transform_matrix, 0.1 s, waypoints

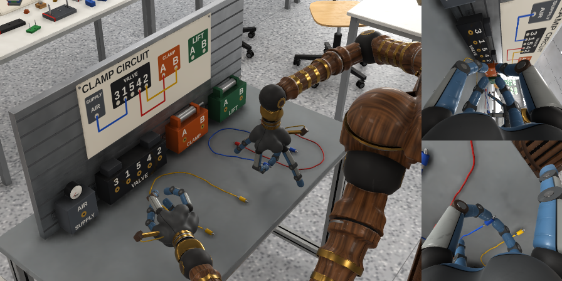R 546 -105 52, 0 -3 -100, 3 100 -3, 8, tips 0 -13 162, 127 0 172, 0 14 162, -131 0 170. L 647 303 148, 87 -49 -8, 35 48 80, 30, tips 0 25 179, 25 0 179, 0 -25 179, -25 0 179. Base. Camera -217 1160 1286, 50 -62 -61, -78 -63 0
right matrix: -1.000 0.028 0.000 0.546 0.028 0.999 -0.034 -0.105 -0.001 -0.034 -0.999 0.052; gripper: 0.008; thumb: 0.000 -0.013 0.162; index: 0.127 0.000 0.172; middle: 0.000 0.014 0.162; ring: -0.131 0.000 0.170
left matrix: 0.352 0.348 0.869 0.647 0.726 0.484 -0.488 0.303 -0.590 0.803 -0.083 0.148; gripper: 0.030; thumb: 0.000 0.025 0.179; index: 0.025 0.000 0.179; middle: 0.000 -0.025 0.179; ring: -0.025 0.000 0.179
base: 0.000 0.000 0.000

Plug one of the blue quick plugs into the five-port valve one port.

right matrix: -0.965 0.257 -0.051 0.557 0.262 0.956 -0.131 -0.091 0.015 -0.140 -0.990 0.069; gripper: 0.000; thumb: 0.000 -0.009 0.159; index: 0.123 0.000 0.174; middle: 0.000 0.007 0.157; ring: -0.125 0.000 0.173
left matrix: 0.346 0.350 0.870 0.647 0.728 0.485 -0.485 0.303 -0.591 0.802 -0.087 0.147; thumb: 0.000 0.026 0.178; index: 0.024 0.000 0.179; middle: 0.000 -0.024 0.179; ring: -0.024 0.000 0.179
base: 0.000 0.000 -0.001
